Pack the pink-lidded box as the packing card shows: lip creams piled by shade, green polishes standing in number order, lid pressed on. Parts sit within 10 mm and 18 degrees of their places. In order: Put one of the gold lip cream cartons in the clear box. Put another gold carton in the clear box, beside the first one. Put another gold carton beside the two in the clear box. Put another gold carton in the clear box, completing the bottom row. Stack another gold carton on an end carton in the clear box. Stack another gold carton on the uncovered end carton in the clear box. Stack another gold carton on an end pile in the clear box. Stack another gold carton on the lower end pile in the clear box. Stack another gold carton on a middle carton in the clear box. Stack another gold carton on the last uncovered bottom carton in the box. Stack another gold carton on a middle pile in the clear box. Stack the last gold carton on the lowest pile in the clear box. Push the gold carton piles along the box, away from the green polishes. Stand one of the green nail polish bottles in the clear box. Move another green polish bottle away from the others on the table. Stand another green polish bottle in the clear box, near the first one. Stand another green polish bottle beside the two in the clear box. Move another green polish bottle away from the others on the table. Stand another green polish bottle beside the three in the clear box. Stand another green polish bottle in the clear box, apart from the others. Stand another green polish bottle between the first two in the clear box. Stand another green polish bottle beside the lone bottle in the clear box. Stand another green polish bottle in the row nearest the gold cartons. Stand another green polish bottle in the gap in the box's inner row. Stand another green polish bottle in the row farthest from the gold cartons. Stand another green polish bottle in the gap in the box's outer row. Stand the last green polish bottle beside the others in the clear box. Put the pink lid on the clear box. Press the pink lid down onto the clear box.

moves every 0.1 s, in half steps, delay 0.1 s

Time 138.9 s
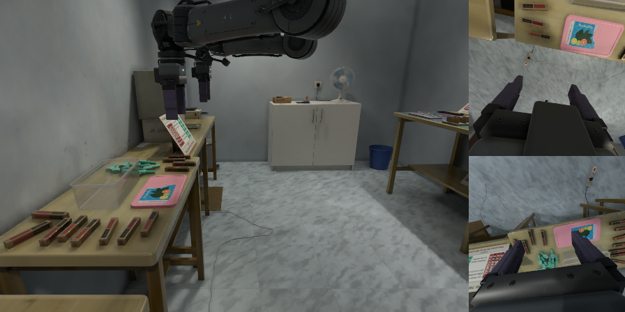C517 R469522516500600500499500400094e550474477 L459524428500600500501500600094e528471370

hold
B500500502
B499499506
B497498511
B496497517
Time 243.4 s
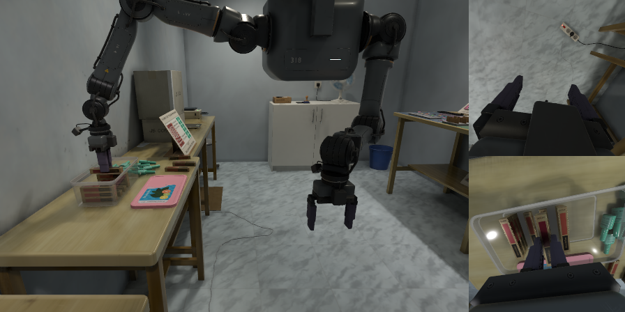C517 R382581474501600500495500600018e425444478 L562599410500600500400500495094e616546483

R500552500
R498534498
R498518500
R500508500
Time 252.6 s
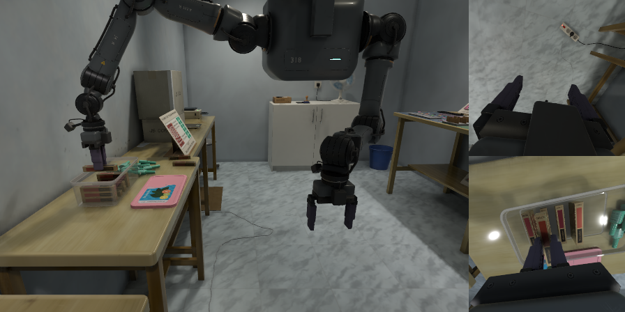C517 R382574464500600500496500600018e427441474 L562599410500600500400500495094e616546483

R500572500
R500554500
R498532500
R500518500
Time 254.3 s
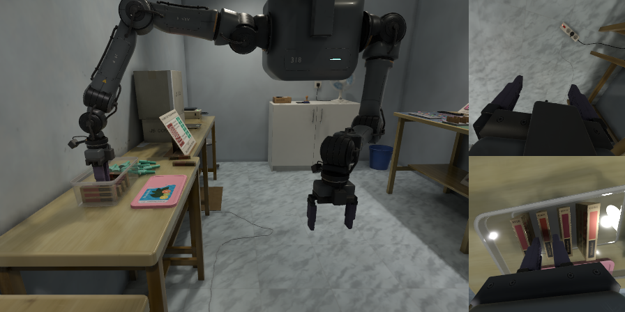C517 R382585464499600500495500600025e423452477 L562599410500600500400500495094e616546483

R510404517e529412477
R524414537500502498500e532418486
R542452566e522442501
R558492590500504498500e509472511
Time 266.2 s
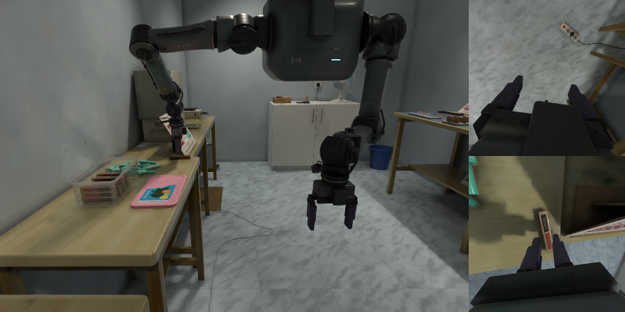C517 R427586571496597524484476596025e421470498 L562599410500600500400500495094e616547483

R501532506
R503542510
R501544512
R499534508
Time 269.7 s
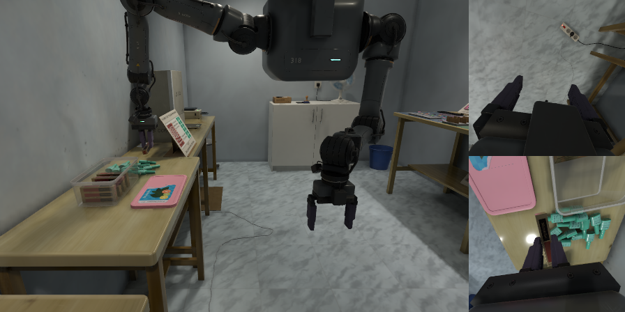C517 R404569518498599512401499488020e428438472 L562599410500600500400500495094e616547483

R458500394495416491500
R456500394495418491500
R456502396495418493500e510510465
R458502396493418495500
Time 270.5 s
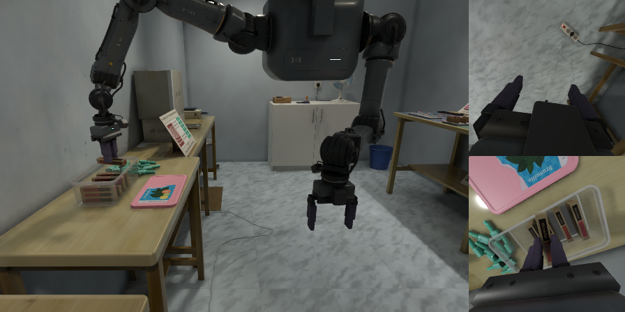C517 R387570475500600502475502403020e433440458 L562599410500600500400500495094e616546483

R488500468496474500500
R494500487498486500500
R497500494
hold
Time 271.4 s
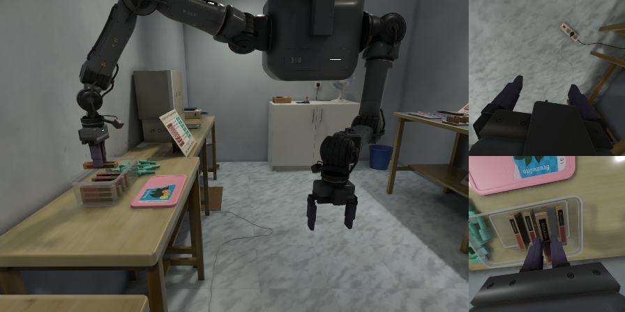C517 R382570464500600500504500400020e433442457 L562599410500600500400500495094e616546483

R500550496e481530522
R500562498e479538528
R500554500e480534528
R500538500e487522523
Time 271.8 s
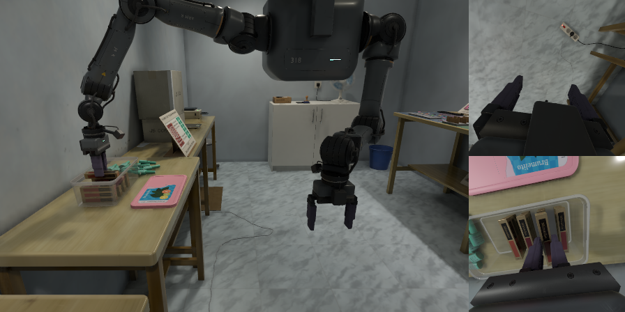C517 R382580463500600500504500400020e429449461 L562599410500600500400500495094e616546483

R500524500
R500514500
R500506500
R500502500
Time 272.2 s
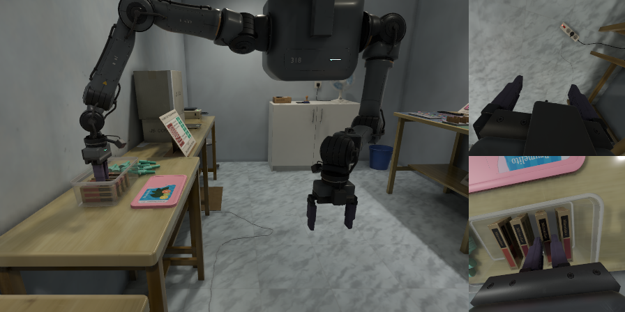C517 R382586463500600500504500400020e427453464 L562599410500600500400500495094e616546483

hold
hold
R500500500500500500514
R500500500500500500505
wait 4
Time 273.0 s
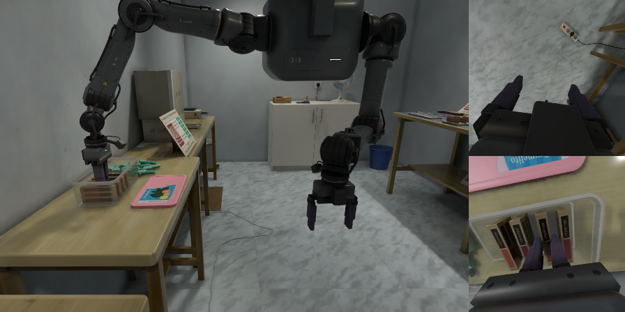C517 R382586463500600500504500400025e427453465 L562599410500600500400500495094e616546483

R500490500
R500472500
R500450498
R500428498
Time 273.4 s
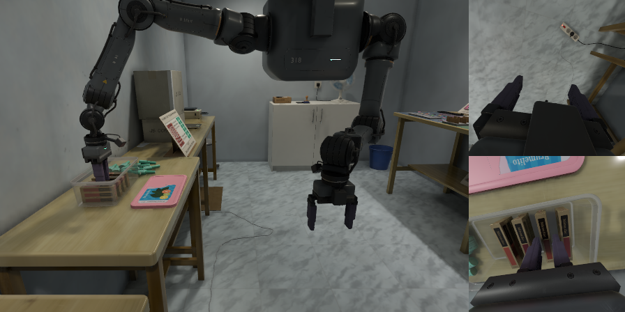C517 R382584463500600500504500400025e428451464 L562599410500600500400500495094e616546483

R499424512500518500500
R498438532500550500500
R498464552500576498500
R497492560500588498500
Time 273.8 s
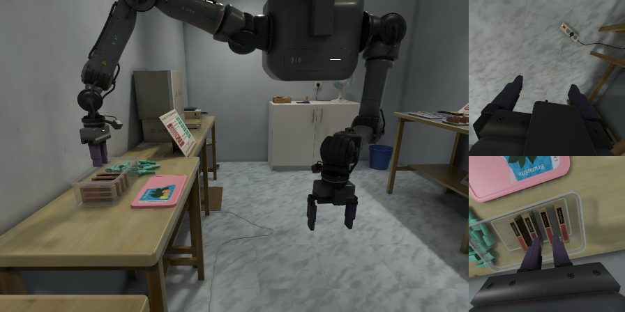C517 R382568466499600499487499401025e431438463 L562599410500600500400500495094e615546483

R496512562500594500500
R498516562500596500500
R499516560500594500500
R497514558500590500500
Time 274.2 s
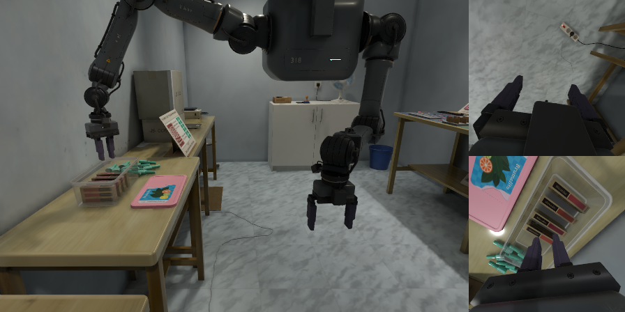C517 R382569480500600500425500433025e428437473 L562599410500600500400500495094e615546483

R498512550500576500500
R497508538500558500500
R499506524500540500500
R499502512500520500500
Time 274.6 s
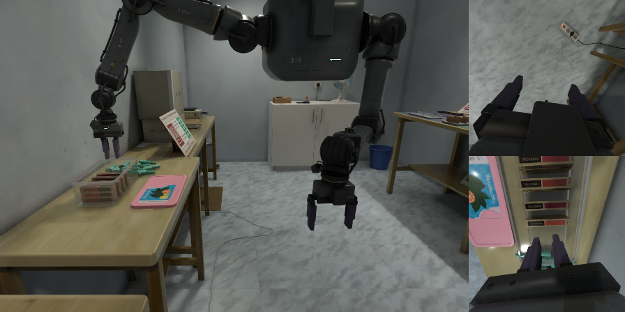C517 R381572491500600500401500486025e426439481 L562599410500600500400500495094e615546483

R499502506500508500500
hold
hold
hold
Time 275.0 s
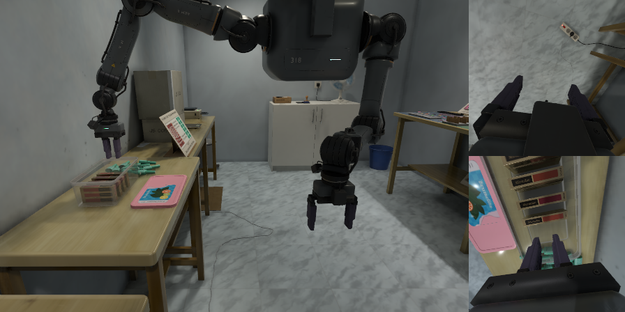C517 R381572492500600500400500496025e425439482 L562599410500600500400500495094e616546483

R500516500502500500537
R500534500
R502550500500502500500
R500560500
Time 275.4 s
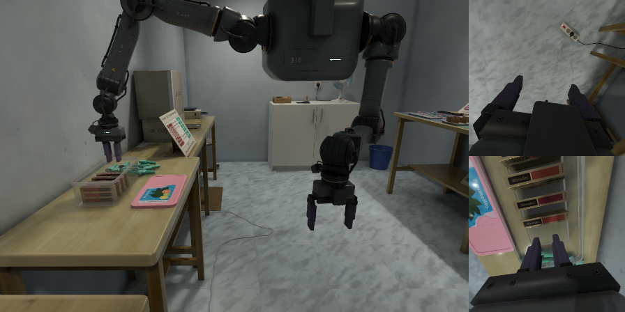C517 R381576492500600500400500496025e424442483 L562599410500600500400500495094e616546483

R500570502
R500572500
R500562496
R499544488
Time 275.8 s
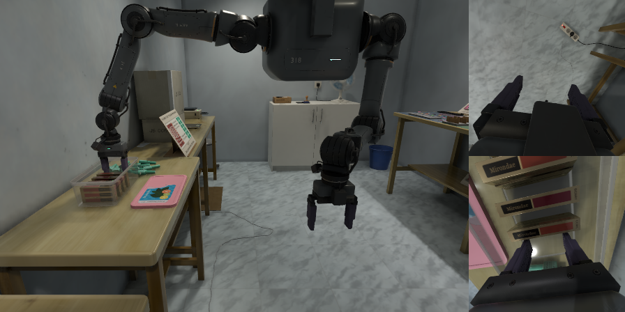C517 R381592492500600500400500497062e422455486 L562599410500600500400500495094e616546483

R499522478
R501506472
R500500468
R500500468
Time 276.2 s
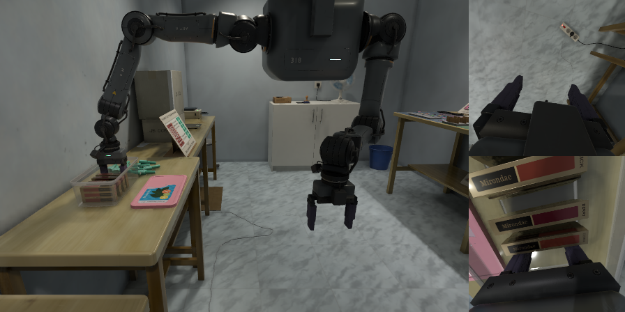C517 R381597488500600500400500497062e421460488 L562599410500600500400500495094e616546483

R502500470
R502500470
R502500468
R502500468
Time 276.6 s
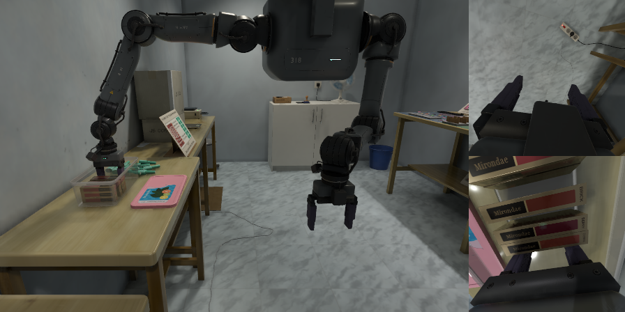C517 R381597481500600500400500496062e421460487 L562599410500600500400500495094e616546483

R502500470
R500500470
R500500470
R502500470
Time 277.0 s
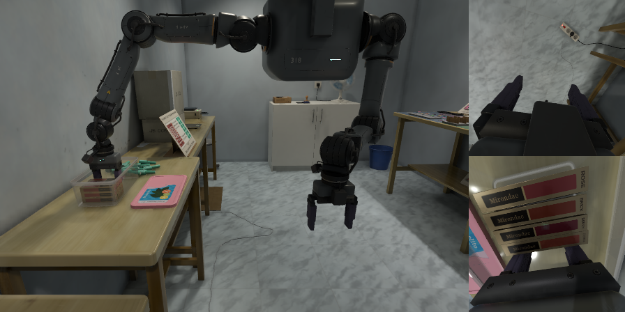C517 R381597474500600500400500496062e421461487 L562599410500600500400500495094e616546483

R501500478
R500500486
R501500492
hold
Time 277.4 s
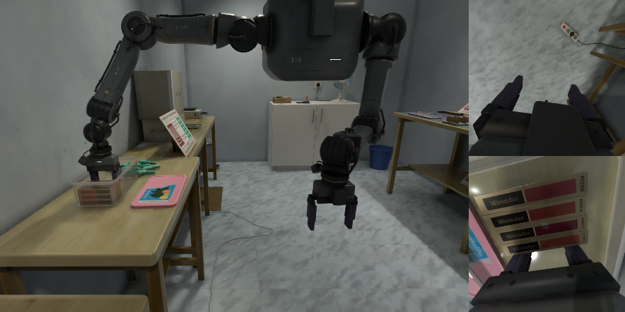C517 R382597470500600500400500496062e421462487 L562599410500600500400500495094e616546483

hold
hold
R499486508
R501470512
R499442506
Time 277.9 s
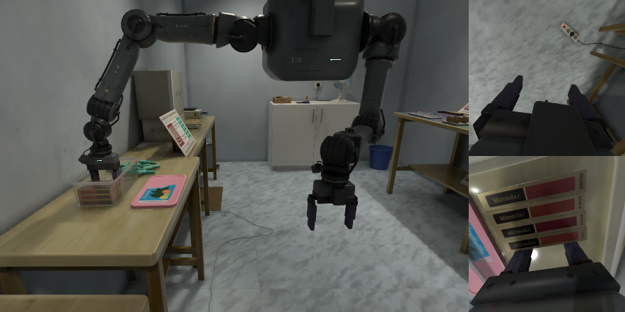C517 R382594471500600500400500497062e421461486 L562599410500600500400500495094e616546483

R498418500
R499400494
R501396492
R501410494
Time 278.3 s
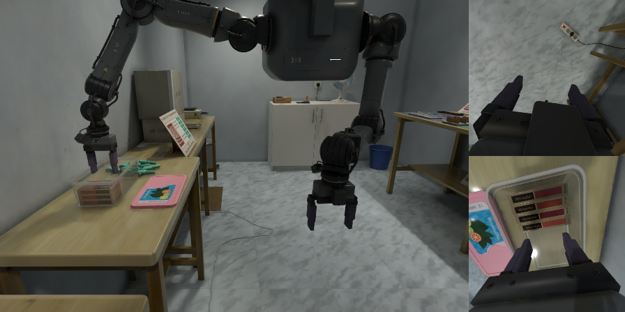C517 R382576470499600500400499496062e424444483 L562599410500600500400500495094e616546483

R500434498
R500462500
R500482500
hold
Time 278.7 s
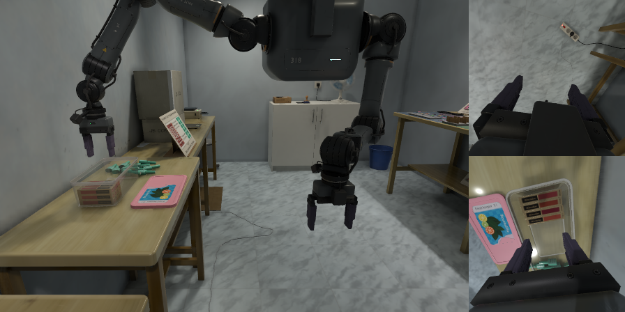C517 R381563470499600500400499497062e428431482 L562599410500600500400500495094e616546483

hold
R500500500
hold
B500500499
B501498491
B502494476
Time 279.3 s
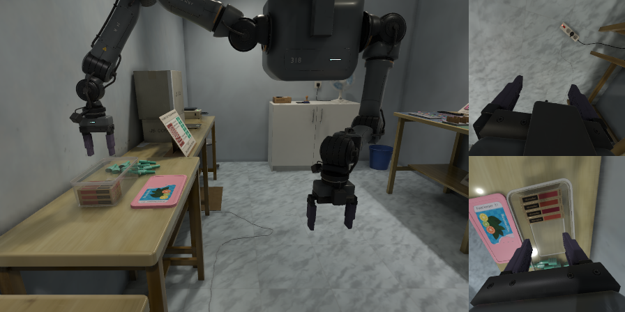C517 R382563470500600500400500497062e429431482 L562599410500600500400500495094e615546483

B503490459
B504488446
B505486437
B505485434
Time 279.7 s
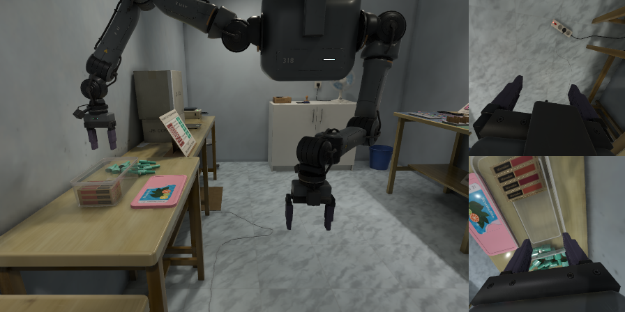C517 R373562494500600500401500510062e423431497 L544599410500600500400500509094e609546477

B504485436
B504487443
B503490454
B502493469
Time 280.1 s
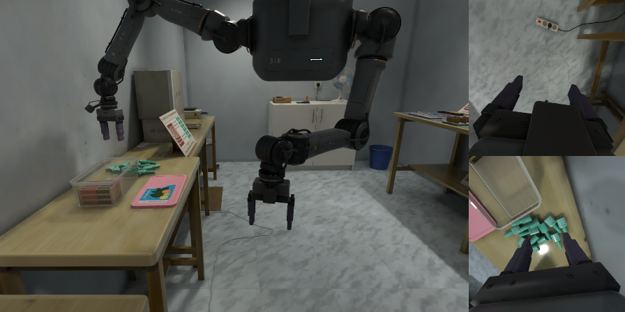C517 R368562529500600500404500529062e417431523 L519599414500600500404500527094e595546467

B501496485
hold
hold
hold
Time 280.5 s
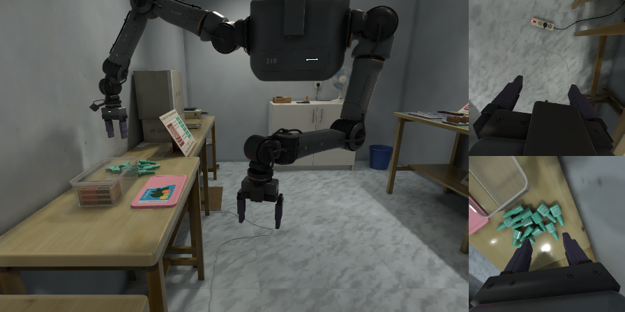C517 R368562536500600500406500533062e416431531 L514599416500600500405500531094e591546465

hold
hold
R517506502497508505493
R541516506494516508500
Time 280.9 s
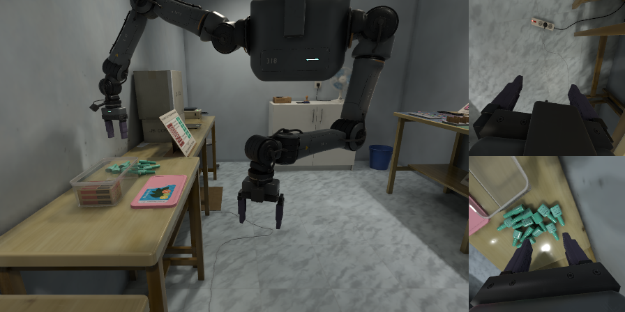C517 R368563536499600500406499533062e416431531 L514599416500600500405500531094e591546465

R565526511488524511500
R580532513484532517500
R595536515480538519493
R603540517478542518500
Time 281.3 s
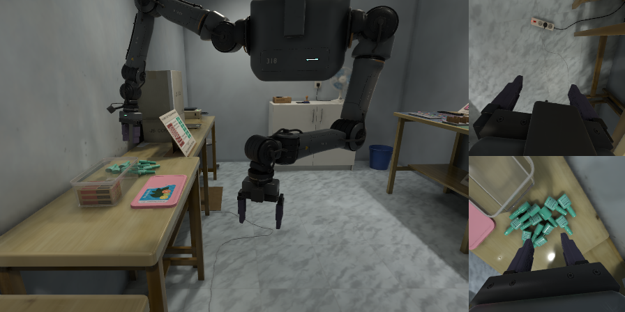C517 R383569539488599491415494553049e418429536 L514599416500600500405500531094e591546465

R601540516475540517493
R595536515475536515500
R575528512478530512493
R554522509484522508500
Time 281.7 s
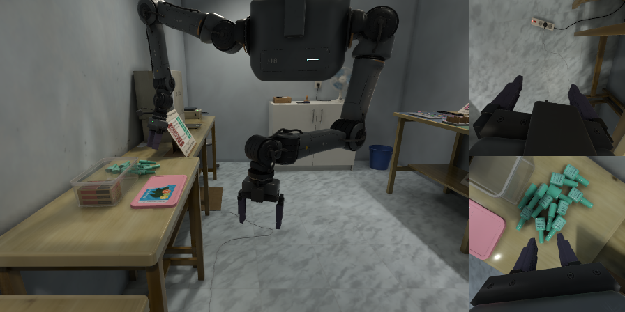C517 R403576542474595481433496574041e418436544 L515599416500600500405500531094e591546465

R533514506491512504493
R515506502495506503500
R504502501498502500493
R500500500500500500500
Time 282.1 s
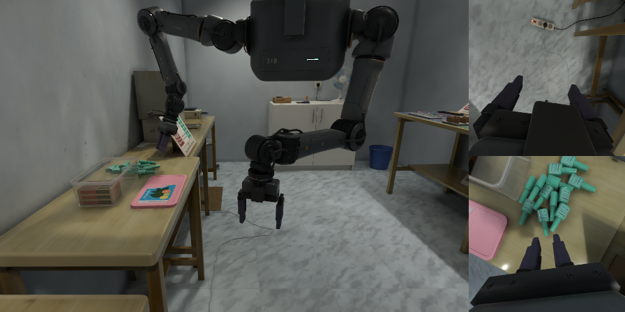C517 R411579543467591477442500582021e416444546 L515599416500600500405500531094e591546465

hold
R500500500
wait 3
R489500505492516494500
R474500511484534485500
